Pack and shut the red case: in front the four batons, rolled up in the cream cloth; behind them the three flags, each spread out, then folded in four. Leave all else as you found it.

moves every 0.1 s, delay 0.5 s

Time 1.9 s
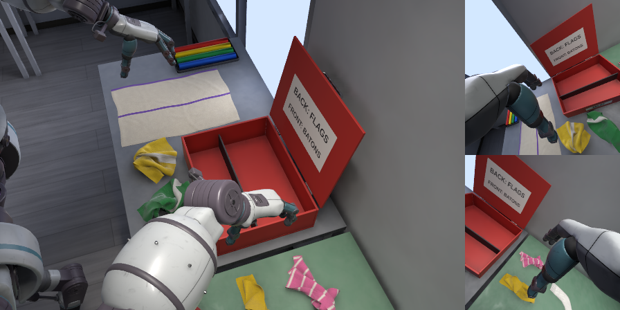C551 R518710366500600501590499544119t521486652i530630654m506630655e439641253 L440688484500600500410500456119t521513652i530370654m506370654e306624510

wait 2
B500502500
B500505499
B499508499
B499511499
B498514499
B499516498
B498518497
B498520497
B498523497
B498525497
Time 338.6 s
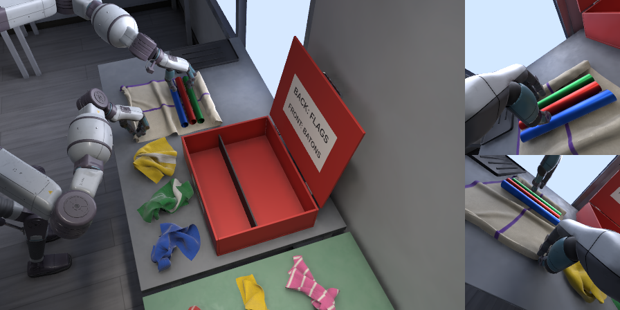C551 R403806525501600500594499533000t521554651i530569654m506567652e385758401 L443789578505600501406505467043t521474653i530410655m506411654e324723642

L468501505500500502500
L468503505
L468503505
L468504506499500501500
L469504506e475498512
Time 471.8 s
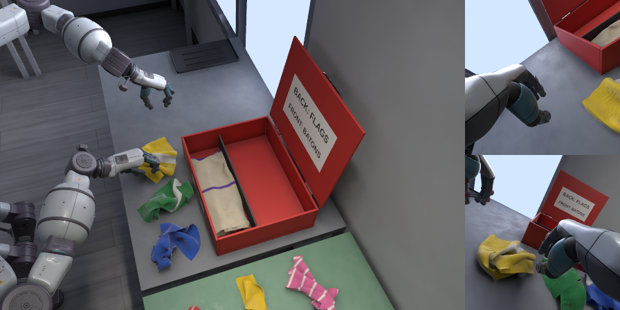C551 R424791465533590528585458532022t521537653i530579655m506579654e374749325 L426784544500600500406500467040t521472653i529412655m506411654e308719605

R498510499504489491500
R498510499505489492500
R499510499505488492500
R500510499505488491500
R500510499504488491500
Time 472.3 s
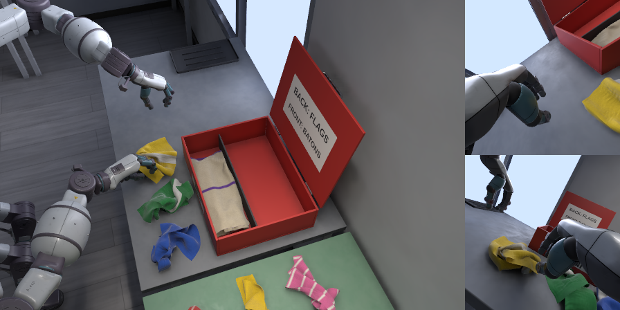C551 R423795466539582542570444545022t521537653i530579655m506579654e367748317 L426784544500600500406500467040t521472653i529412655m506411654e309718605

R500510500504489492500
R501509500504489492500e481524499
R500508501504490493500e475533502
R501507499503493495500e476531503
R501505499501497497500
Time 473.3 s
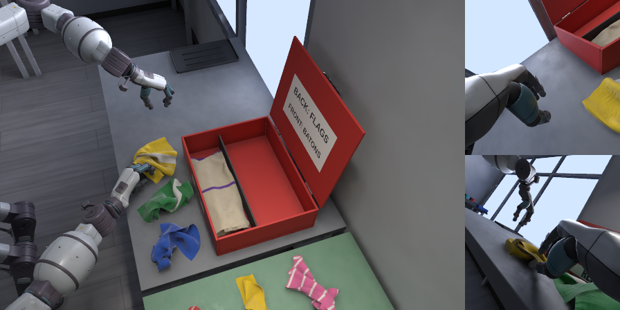C551 R422803466539565566534424555022t521537653i530579655m506579654e350765313 L426784544500600500406500467040t521472653i529412655m506411654e309718605

R505500504
R505500504
R504500505
R504500504
R504500504
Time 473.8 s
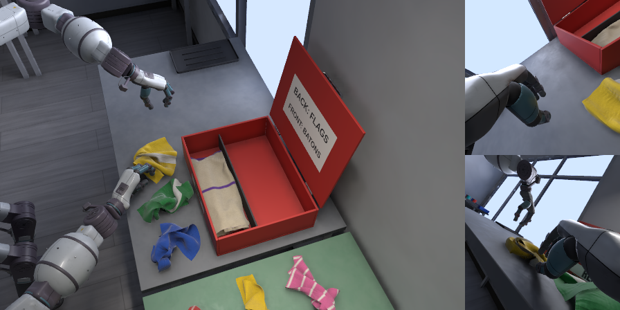C551 R423803467539564565533424555022t521537653i530579655m506579654e350766314 L426784544500600500406500467040t521472653i529412655m506411654e309718605

R503500504
R503500505
R503499505
R503499505
R502499504
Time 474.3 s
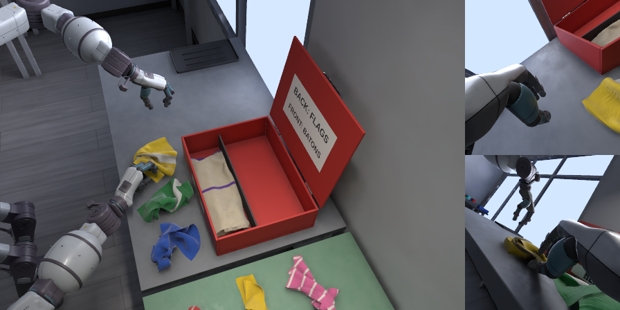C551 R425803469540564566533424555022t521537653i530579655m506579654e352767316 L426784544500600500406500467040t521472653i529412655m506411654e309717605

hold
R500500501
hold
Rt500503500i500495499m500497500
Rt500504500m500496500
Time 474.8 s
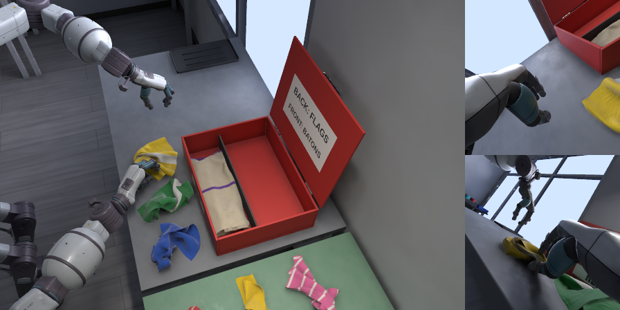C551 R426803471540564565533424555022t521537653i530579655m506579654e354767318 L426784544500600500406500467040t521472653i529412655m506411654e309717605

Ri500496500m500496500
Rt501509497i500494498m500498499
Rt502520494i499487496m500494498
Rt503524491i499485494m500493497
R500500499t502515495i500490497
Rt501511496i500491497m500498499
R500501499t502517493i500487495m500497499
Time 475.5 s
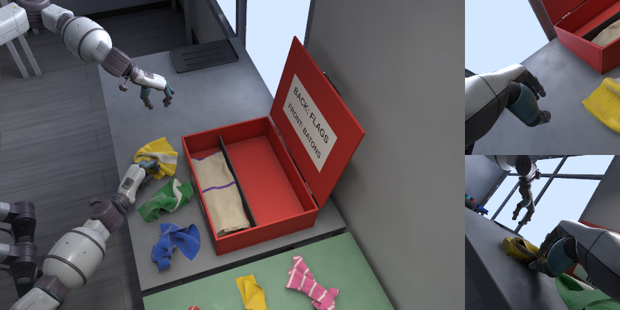C551 R426803471540564565533424555014t521541653i530574654m506575654e354767318 L426784544500600500406500467040t521472653i529412655m506411654e309718605

Rt503519492i499485494m500496499
R499501499t503519492i499484494
R499501499t503519492
Rt503520492i500483493m500498500
R499501499i500482493
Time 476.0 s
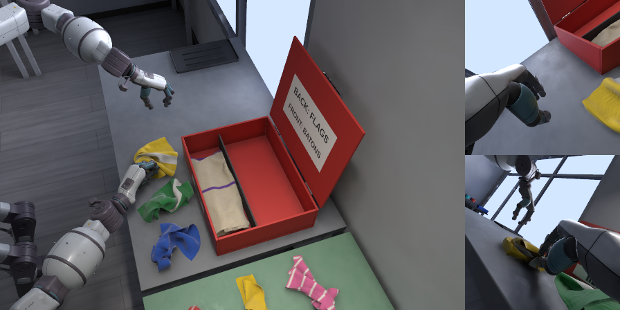C551 R426803471540564565533424555000t522552650i530569653m506568651e354767318 L426784544500600500406500467040t521472653i529412655m506411654e309718605

hold
Rt503520492i498481493m501497500
Rt503520491
Rt503521491i498481492m500497499
Ri498480492m500497499
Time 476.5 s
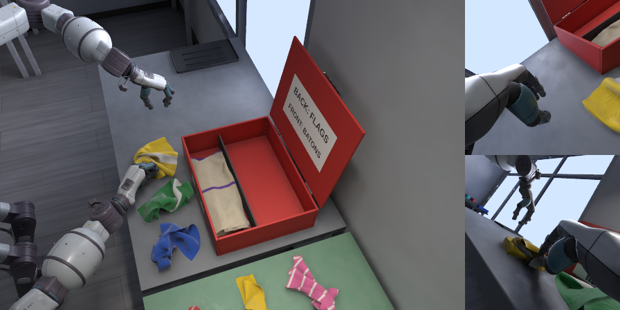C551 R426803471540564565533424555000t522554650i531569654m506564651e353768317 L426784544500600500406500467040t521472653i529412655m506411654e309718605

Rt504522491
Rm500497499
Rt505523490i501479491m500496498
hold
Rt506523490
hold
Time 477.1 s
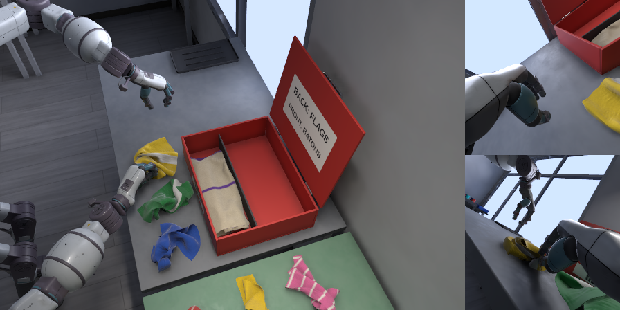C551 R426804470539564565533424555000t519554651i528568655m506563652e353768317 L426784544500600500406500467040t521472653i529412655m506411654e309718605

hold
R500497499
R499494498
R499491498
R499491498
R500491498
R499492499
R499492499
R499491499e504491496
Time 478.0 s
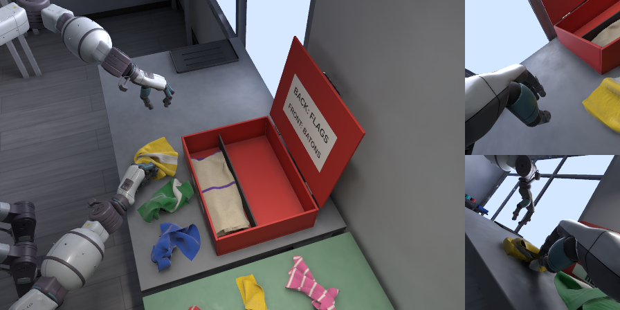C551 R426802470540564565533424555000t520554651i528568655m506563652e354766316 L426784544500600500406500467040t521472653i529412655m506411654e309718605

R499491498500499500500e504490496
R499492498
R499495499
hold
R500499500
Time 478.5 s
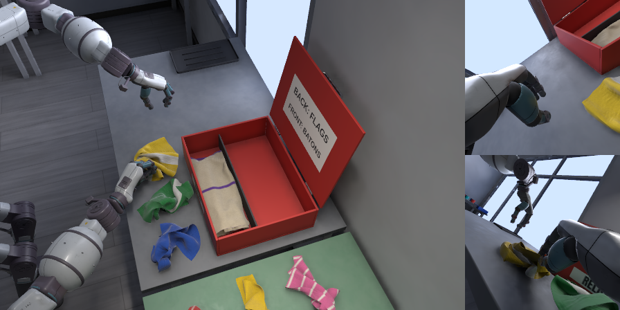C551 R425798469540564565533424555000t520554651i528568655m506563652e356762315 L426784544500600500406500467040t521472653i529412655m506411654e309718605

hold
R500500500
hold
hold
hold
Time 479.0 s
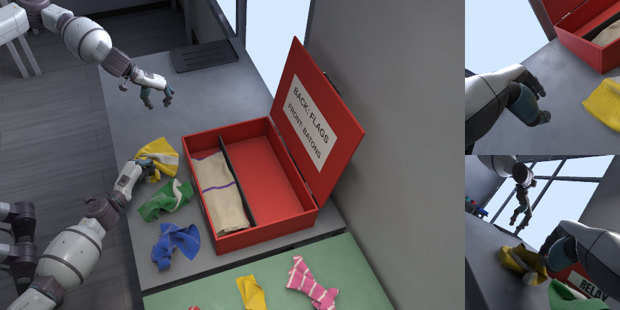C551 R425795469539564566533424556000t520554651i528568655m506563652e356759314 L426784544500600500406500467040t521472653i529412655m506411654e309718605

hold
R500488503500501501500 L497499505497498498500t500501500i500499500m500499500
R499477506499501501500 L495497509494497496500t500502500i500497500m500498500
R499469508498501501500 L493496513493496495500
R499472509498501501500 L492496513493496494500t500502500
R500472510499501501500 L492497512493495494500
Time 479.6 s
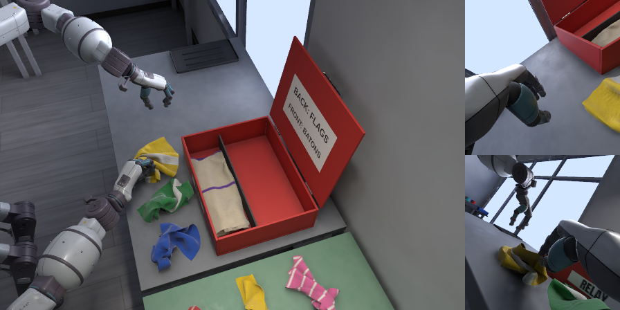C551 R425795469539564566533424556000t520554651i528568655m506563652e356759314 L426784544500600500406500467040t521472653i529412655m506411654e309718605

R500473511499501501500 L493497512493495494500
R500473513498501501500 L494496512493495494500
R500473514498501501500e520475508 L493497512493496494500
R500474515498501501500e520476510 L492497512493496494500
R500474515498502501500 L492496512493496494500
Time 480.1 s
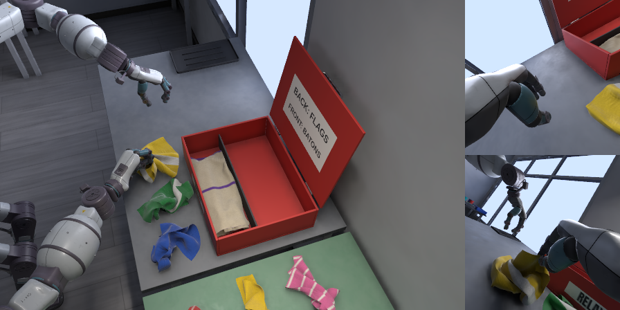C551 R425782473539566564535425556000t520554651i528568655m506563652e365747314 L423782549509599490408504461044t521475653i530409655m506410654e298720609

R500475516 L492497511493495495500
R501475516498501502500 L493497511493495495500
R501476517 L493496510493496494500
R501475518498501501500 L492496511493496494500
R500477519498502501500e518483517 L492497511493496494500e478498505
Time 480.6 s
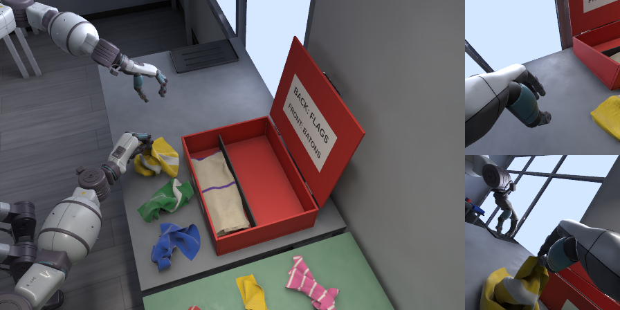C551 R425769479540569561538428558000t520554651i528569655m506563652e375736319 L420780554520596479412508453045t521475653i530409655m506410654e287721613

R501476519e518481518 L493496511493496494500
R502477518499501501500 L492496511493496494500
R503477518499501501500 L492496510493495494500
R502477519498501501500 L492496511493495494500
R502477520498502501500 L492496510493496495500
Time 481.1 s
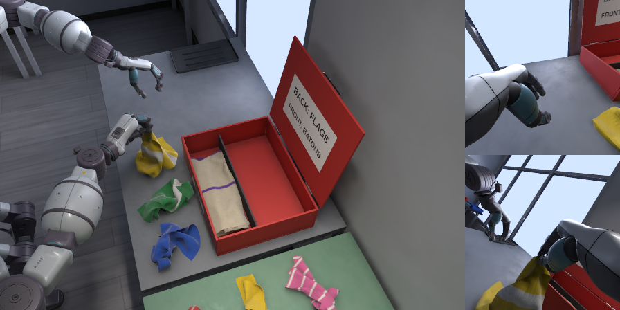C551 R425757488539572558540430559000t520554651i528569655m506563652e384728326 L417778559531590470417510445045t521475653i530409655m506410654e276722615

R502477521498502501500 L492496511493496495500
R503478521 L492496510493496494500
R503479521499501501500e514481522 L492496510493495494500
R503479521498501501500 L492496509493495494500
R503478521498502501500 L492495510493495494500
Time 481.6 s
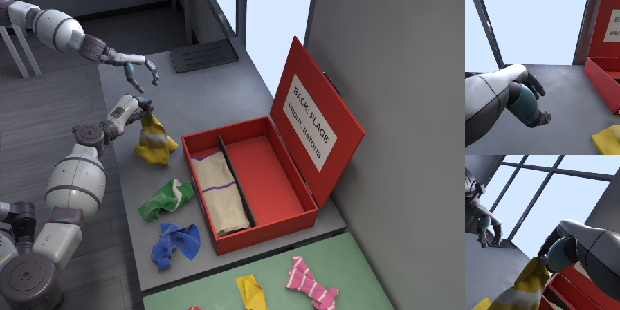C551 R426746497539574555543432560000t520554651i528569655m506563652e392719336 L413775564542582462422511438045t521475653i530409655m506410654e266722616

R503479521 L491496509493496494500
R503480521499501501500 L492496509493496494500
R504480521498501501500 L492496509493496494500
R505479522498502501500e510479526 L492495509493496494500
R504480523e509481525 L492494509493495494500
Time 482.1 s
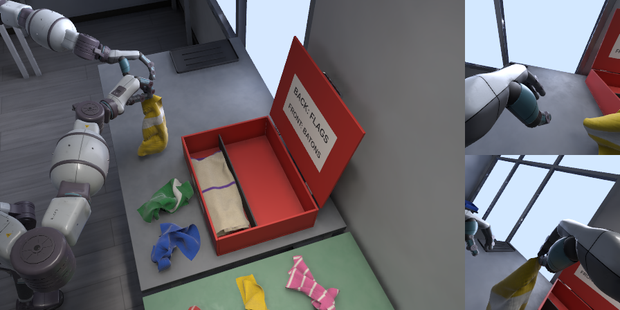C551 R428735508539576552546435561000t520554651i528569655m506563652e399710348 L410773568553573457429510431045t521475653i530409655m506410654e256723617

R505480522499502501500e507481525 L491496508493495495500e487498499
R505481522498501501500 L492494508493496494500e486495499
R506480522498501501500 L492494508493496494500
R506484522498501501500 L491497508493496495500
R507482523499502501500 L492495508493495494500
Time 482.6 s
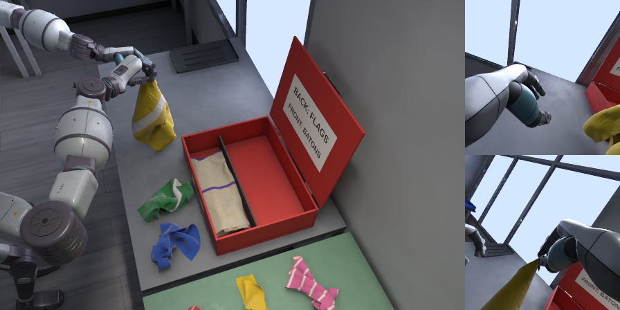C551 R430725519538578550548437561000t520554651i528569655m506563652e403702360 L406770573563561453435509424045t521475653i530409655m506410654e248723617

R507482523499502501500 L492494507493495494500
R508482523 L492494506493496494500
R509482523499501500500e502482525 L491493506493496494500
R510484523498501501500 L491493506493496494500
R509485522 L493492504494496495500
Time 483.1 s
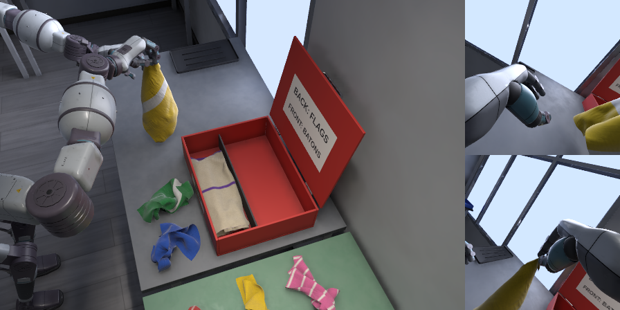C551 R433716530538580546551440562000t520554651i528569655m506563652e406693372 L402767577572549451442505419045t521475653i530409655m506410654e241721616

R506490514499501500500 L496494503496497497500
R503496505500501500500
Rt505523490
hold
hold
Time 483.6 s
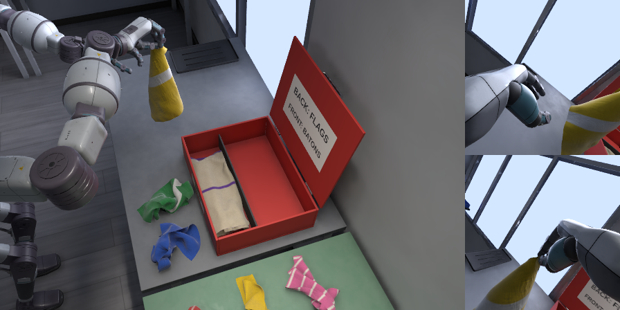C551 R437707541537582544553443563000t520554651i528569655m506563652e407685385 L398762580580536452448501415045t521475653i530409655m506410654e236720616

hold
hold
hold
hold
hold
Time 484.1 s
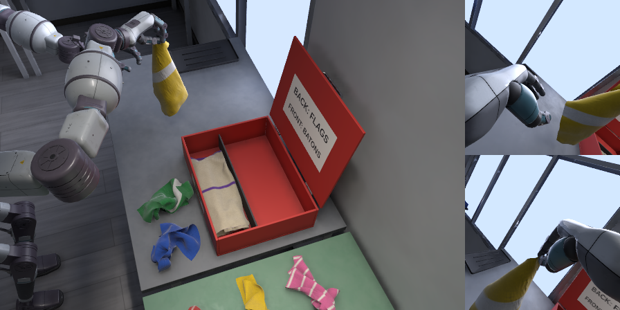C551 R438706542537582543554443562000t520555651i528569655m506563652e407684387 L398762580581534452449500414045t521475653i530409655m506410654e235720616

hold
hold
hold
hold
hold
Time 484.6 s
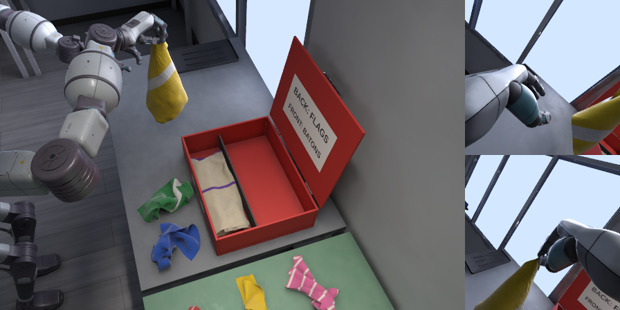C551 R438706542537582543553443562000t520555651i528569655m506563652e407684387 L398762580581534452449500414045t521475653i530409655m506410654e235720616

hold
hold
hold
hold
hold
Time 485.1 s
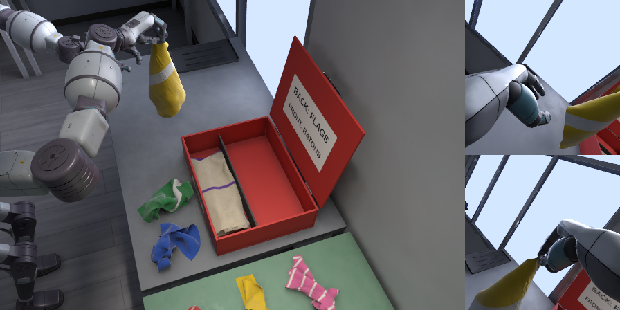C551 R438706542537582543553443562000t520555651i528569655m506563652e407684387 L398762580581534452449500414045t521475653i530409655m506410654e235720616

hold
hold
hold
hold
hold
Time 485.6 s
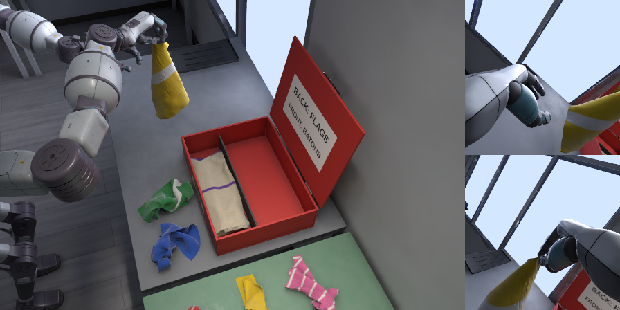C551 R438706542537582543553443562000t520555651i528569655m506563652e407684387 L398762580581534452449500414045t521475653i530409655m506410654e235720616

hold
hold
hold
hold
hold
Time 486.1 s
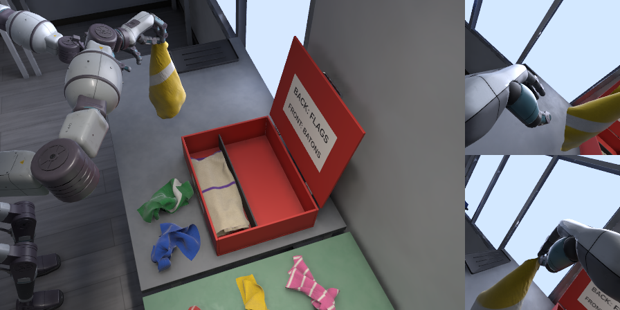C551 R438706542537582543553443562000t520555651i528569655m506563652e407684387 L398762580581534452449500414045t521475653i530409655m506410654e235720616

hold
hold
hold
hold
hold
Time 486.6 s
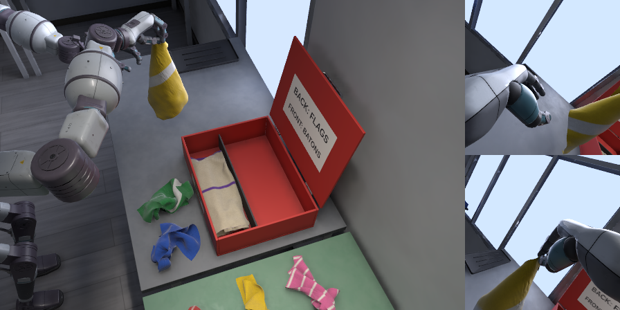C551 R438706542537582543553443562000t520555651i528569655m506563652e407684387 L398762580581534452449500414045t521475653i530409655m506410654e235720616

hold
hold
hold
hold
hold
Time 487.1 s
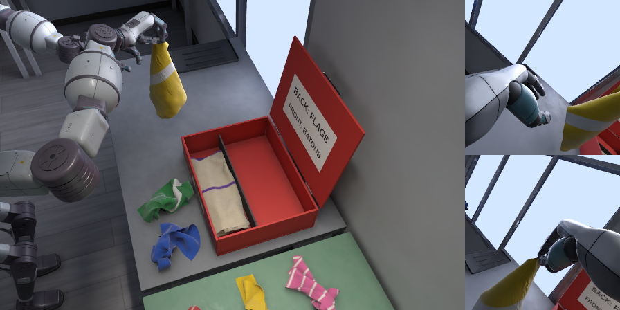C551 R438706542537582543553443562000t520555651i528569655m506563652e407684387 L398762580581534452449500414045t521475653i530409655m506410654e235720616

hold
hold
hold
hold
hold
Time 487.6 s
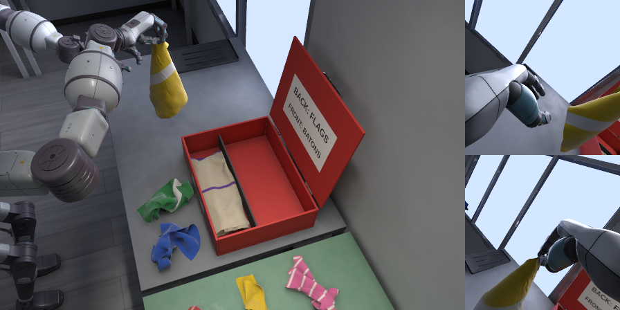C551 R438706542537582543553443562000t520555651i528569655m506563652e407684387 L398762580581534452449500414045t521475653i530409655m506410654e235720616

hold
hold
hold
R501500500500495500500 L502501501500502499500
R502500499500490500500 L505501502500504499500
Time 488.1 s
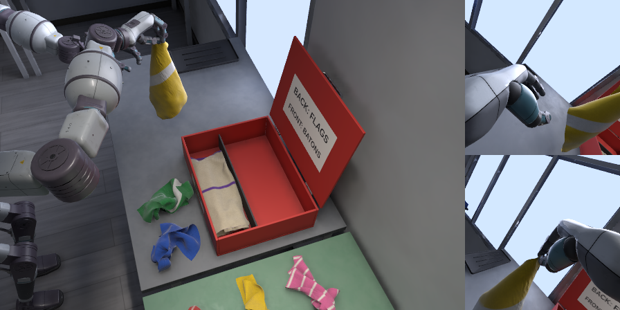C551 R438706542537582543553443562000t520555651i528569655m506563652e407684387 L398762580581534452449500414045t521475653i530409655m506410654e235720616

R503501498500487500500 L507502503500504500500
R503500498500486500500 L507501503500504500500
R503500498500486501500e496488488 L507502503500504500500
R502499499500486501500 L506501503500505500500
R502500499500486500500 L506501503500505500500
R502501499500486500500 L506501503500504500500
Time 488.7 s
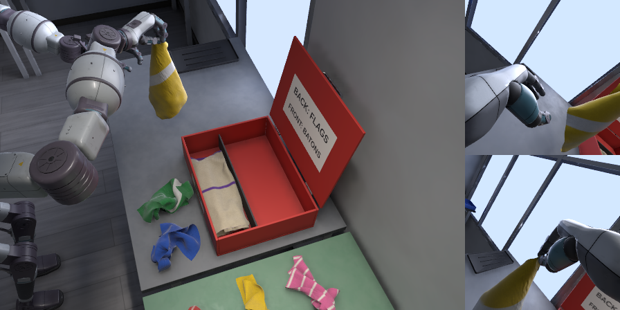C551 R438707542533582547546443568000t520555651i528569655m506563652e407685384 L400762580579534449446500416045t521475653i530409655m506410654e236721616

R503500498500488501500 L507502503500503500500
R503499498500490501500 L506501502500503500500
R503499499500491500500e499496501 L505501502500504500500
R503499500500490500500 L505501503500504500500
R503501500500489501500 L506502502500504501500e503504500
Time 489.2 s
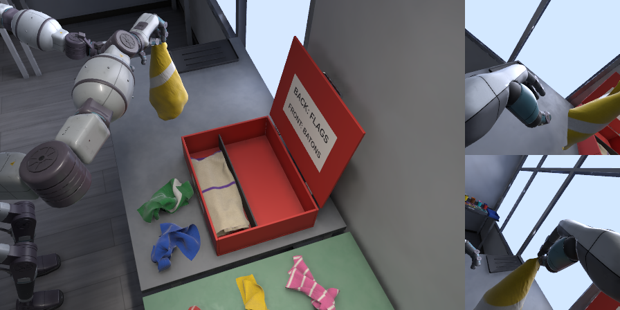C551 R439707542521582553528443577000t519555651i528568655m506563652e405677380 L403763582575534443439500420045t521475653i530409655m506410654e238722616

R504501499501487501500 L507502502500504501500
R503501499501486500500 L507502502500504500500
R503500499500486500500 L507501503500504500500
R502499500500487500500 L506501503500504500500
R502500500500487500500 L506500504500504500500
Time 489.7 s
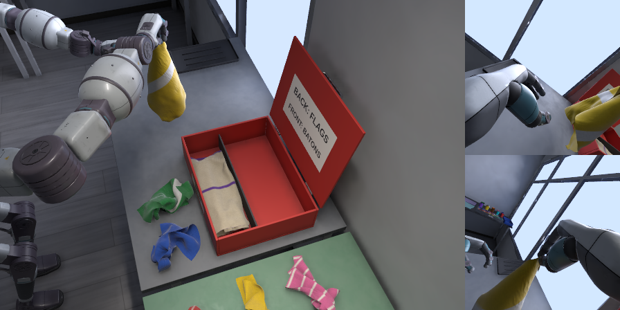C551 R439706542511582556515443581000t519554651i528568655m506563652e405679380 L405763583571534438434500425045t521475653i530409655m506410654e240723616

R502501499501486500500 L506502503500505500500
R503500499501486500500e502519520 L507501503500505500500
R503501500500486500500 L507502503500504500500
R503499501500487500500 L507501503500504500500
R502500501499487500500 L506502502500505500500
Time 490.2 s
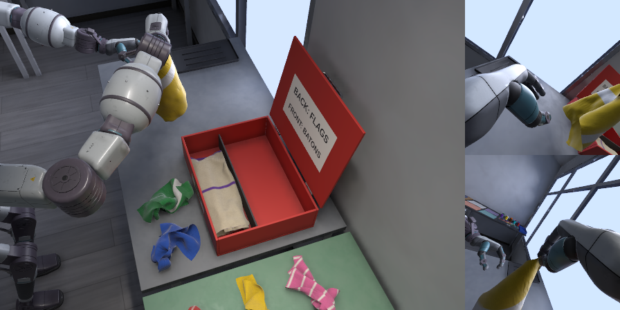C551 R440706541497582557496443582000t519554651i528568655m506563652e409702386 L408764584566534433429500429045t521475653i530409655m506410654e244723616

R503500501499487500500m501495498 L507501503500505500500
R503500500500486500500 L507502503500504500500
R503501500500486501500 L507501503500504500500
R503500500499487501500 L507501502500504500500
R502500501499487500500 L507501503501504500500
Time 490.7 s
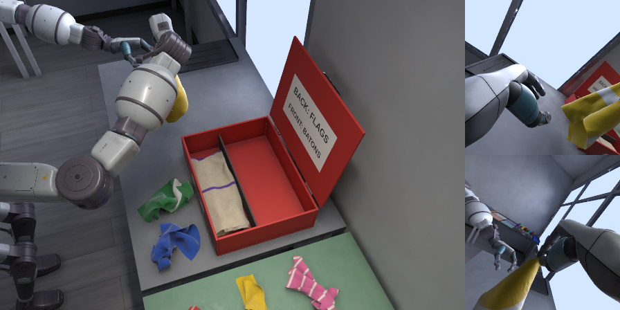C551 R441706541484582555477443578000t518554651i528567654m506563652e410709397 L412765585561534428424500436045t521475653i530409655m506410654e250719617

R502500501500487499500e497490531 L506502503501504500500
R501501501500491500500 L504501502500503500500
hold
hold
L500498499
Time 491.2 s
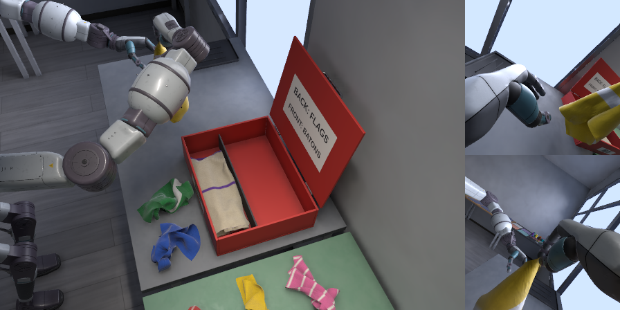C551 R442706541471582550460442571000t518554651i528567654m506563652e409710411 L415765586555534424419500441045t521475653i530409655m506410654e256716618

hold
hold
hold
hold
L500500500
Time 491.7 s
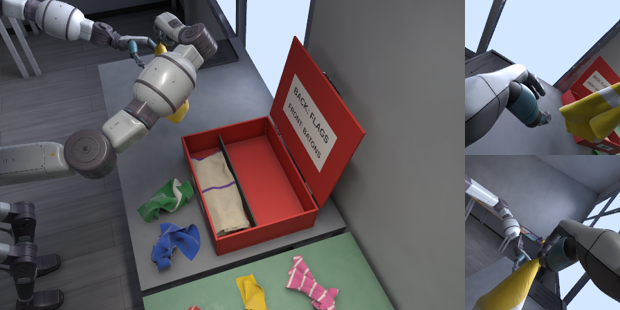C551 R442706541467582548454442567000t518554651i528567654m506563652e408708417 L416766586553534422417500444045t521475653i530409655m506410654e258715618

R501499499
hold
R501500500
hold
hold
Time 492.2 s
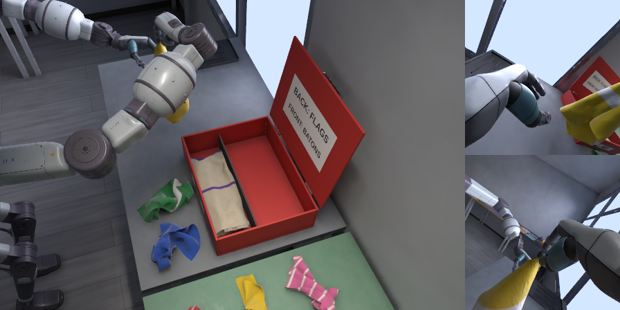C551 R442706541467582548454442568000t518554651i528567654m506563652e408708417 L416766586553534422418500443045t521475653i530409655m506410654e258715618

hold
hold
hold
hold
hold
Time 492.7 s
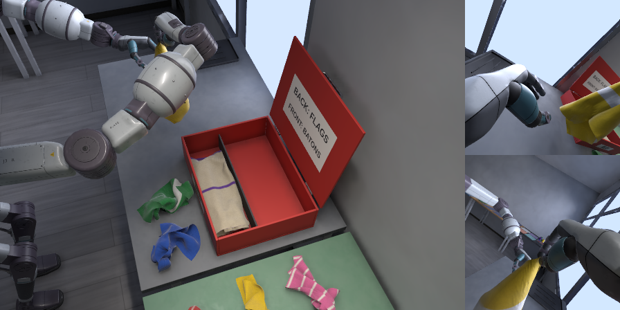C551 R442706541467582548454442568000t518554651i528567654m506563652e408708417 L416766586553534422418500443045t521475653i530409655m506410654e258715618

hold
hold
hold
hold
hold
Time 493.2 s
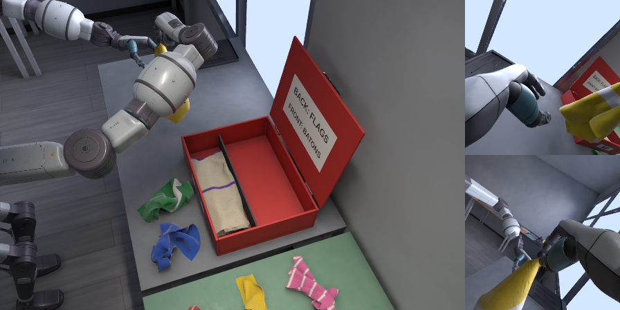C551 R442706541467582548454442568000t518554651i528567654m506563652e408708417 L416766586553534422418500443045t521475653i530409655m506410654e258715618

hold
hold
hold
hold
R499500500497502497500
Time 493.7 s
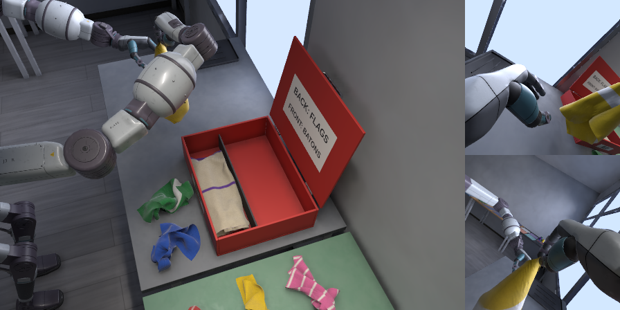C551 R442706541467582548454442568000t518554651i528567654m506563652e408708417 L416766586553534422418500443045t521475653i530409655m506410654e258715618

R499500501494505495500
R498499501492507494500
R498500501492507494500
R498500500493507494500
R499501501493506494500
R499501501493506494500
R499501501492507493500
R498501501492507493500e499480492
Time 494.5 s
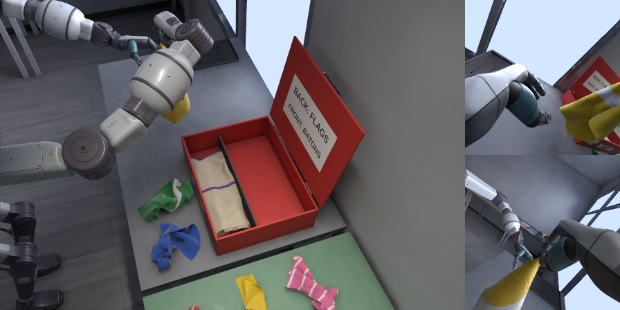C551 R442707541476587543456451575000t518554651i528567654m506563652e409703413 L416766586553534422418500443045t521475653i530409655m506410654e258715618

R498499501493507493500
R498500501493506494500
R499502501493507494500
R498501502493507494500
R498501502493507494500
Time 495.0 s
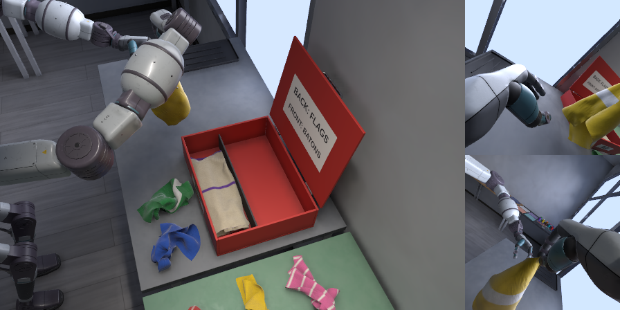C551 R442708541490594532460466585000t519555651i528567654m506563652e409695409 L416766586553534422418500443045t521475653i530409655m506410654e258715618

R498501501492506494500e496477501 Le500501500
R499501501492506494500
R498500502493507494500
R498501502493507493500
R499502501492507493500
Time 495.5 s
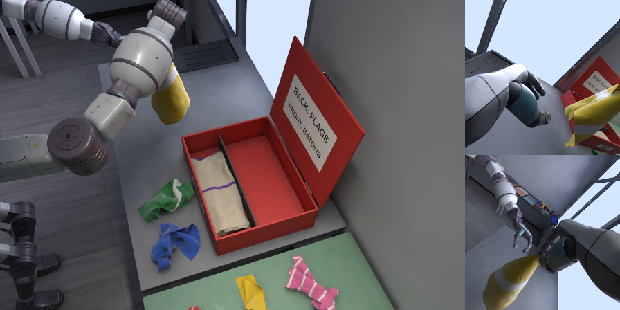C551 R442708541503598521468481593000t519555651i528567654m506563652e408687408 L416766586553534422418500443045t521475653i530409655m506410654e258715618

R499501502492506494500
R499502502493506494500
R499502502493507494500
R498502502492507494500
R498501502493506494500e492480511
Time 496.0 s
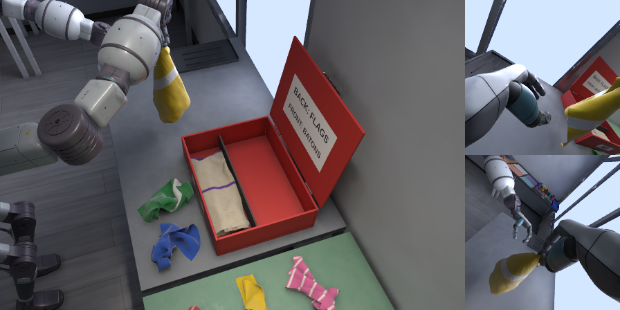C551 R442709541515599507478496597000t519555651i528567655m506563652e405676410 L416766586553534422418500443045t521475653i530409655m506410654e258715618

R499501501495504496500
hold
hold
hold
hold
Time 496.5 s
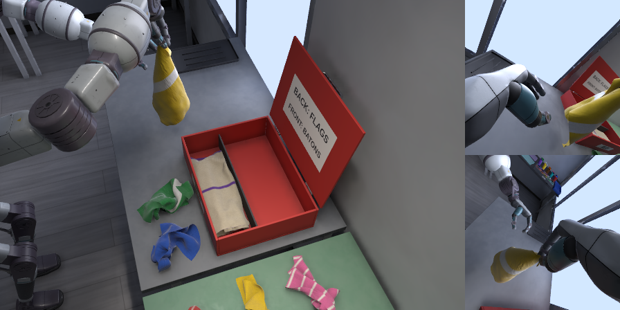C551 R441710541524597492490511599000t519555651i528567655m506563652e402668414 L416766586553534422418500443045t521475653i530409655m506410654e258715618

hold
R499500500500500499500
R500500500
hold
hold
